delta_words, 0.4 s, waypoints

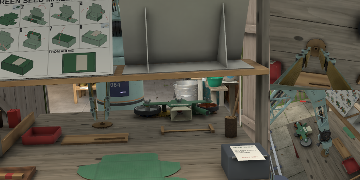R -176 459 1702, 0 99 -12, 100 0 -2, 33. Camera 1363, -1 21 98, 100 5 0

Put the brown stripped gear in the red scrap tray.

R right 3 down 3 away 6 tipaway 1
